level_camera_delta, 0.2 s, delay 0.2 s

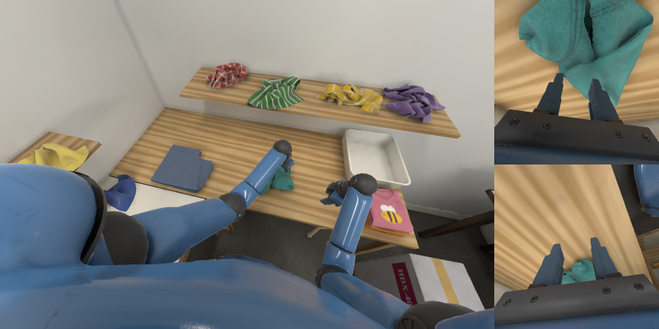R 362 707 314, -10 97 23, -60 12 -79, 43. L 195 740 503, 22 95 24, -68 -3 73, 41. Base. Camera 1611, 0 82 57, 100 0 0

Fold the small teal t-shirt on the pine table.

R512503493501514501500 L531533519499491498497 B500500500
